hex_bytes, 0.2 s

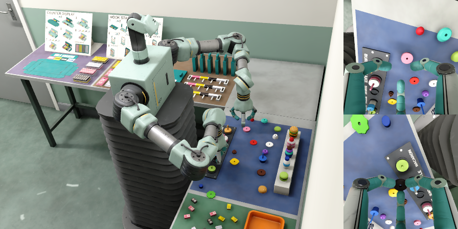R 66 1196 1154, 1 100 0, -14 0 99, 24, tips 0 -21 132, 17 9 133, -16 9 133. L 221 1201 1396, -1 100 0, 93 1 37, 44, tips 0 31 133, 26 -14 133, -26 -15 133. Base. Camera 1262, -7 62 78, 99 11 0

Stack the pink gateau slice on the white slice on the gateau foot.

8BA7BB844800800800EFC8008008008008008008008008007E285F8CC80580083CB01800800800800800800800800800800800800
